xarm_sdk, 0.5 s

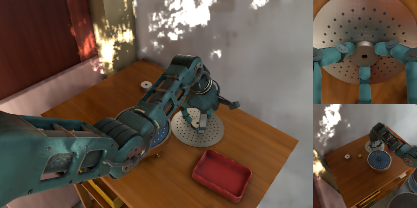R 639 14 17, 0 0 -100, -94 35 0, 34, tips 0 -26 151, 21 12 150, -22 13 151. Camera 152 -213 583, 57 46 -68, 64 -77 0
arm.set_servo_cartesian([639.5, 14.4, 17.0, 179.9, 0.2, -110.5])
arm.set_gripper_position(196)
arm.move_thumb(0.0, -25.8, 150.9)
arm.move_index(21.5, 12.4, 150.4)
arm.move_middle(-22.0, 12.7, 150.9)

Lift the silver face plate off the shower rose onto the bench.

arm.set_servo_cartesian([639.6, 14.1, 18.0, 180.0, 0.2, -112.9])
arm.set_gripper_position(125)
arm.move_thumb(0.0, -26.9, 151.0)
arm.move_index(22.5, 12.4, 150.5)
arm.move_middle(-23.1, 12.8, 151.0)
